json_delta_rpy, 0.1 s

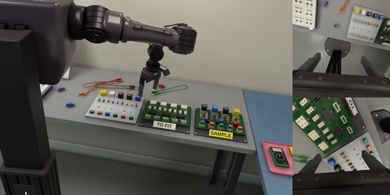R 393 -407 122, 0 11 -99, -81 58 6, 110. L 304 -53 415, 0 0 -100, 0 -100 0, 110. Base. Camera -820 -421 824, 85 1 -52, 5 -100 6

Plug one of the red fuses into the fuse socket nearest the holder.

{"right": {"position": {"x": 5.9, "y": 10.6, "z": -7.2}, "rotation": {"roll": -0.9, "pitch": -0.2, "yaw": 5.7}}}
